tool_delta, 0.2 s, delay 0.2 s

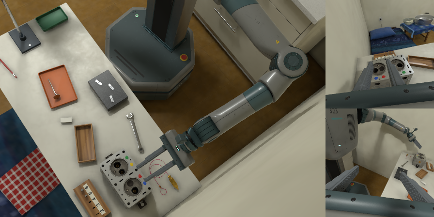R -244 1034 910, 78 41 -47, -52 0 -86, 128. L 66 1161 175, -73 52 -45, -53 0 85, 40. Camera 1357, 10 94 33, 99 -11 0

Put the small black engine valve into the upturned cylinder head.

R500500500500500500500 L517501466499500500500
